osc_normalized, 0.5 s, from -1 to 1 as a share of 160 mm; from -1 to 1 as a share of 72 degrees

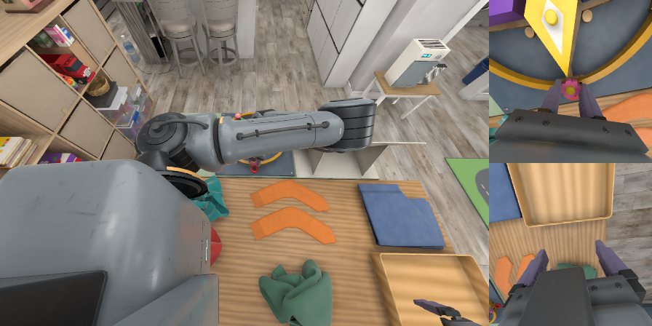R 628 -158 222, 14 2 -99, -2 -100 -2, 94. L 244 442 54, 0 1 -100, 88 -48 0, 35. Base. Head 86 63. Camera 165 63 780, 3 45 -89, 100 -7 0

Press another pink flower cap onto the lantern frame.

[0.000, 0.000, 0.000, 0.000, 0.000, 0.000, -1.00, 0.001, 0.004, -0.059, 0.000, 0.000, 0.000, 1.00, 0.000, 0.000, 0.000, 0.000, 0.000]
